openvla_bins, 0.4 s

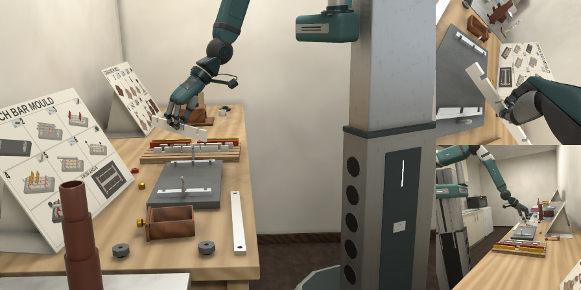R -111 -59 1273, -23 86 45, -69 18 -70, 0, tips 15 40 124, 20 55 126, 5 55 125. Base. Camera 412, -5 -96 -26

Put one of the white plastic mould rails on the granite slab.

128 128 128 128 128 128 0 128 128 128 128 128 128 128 128 128 74 130 111
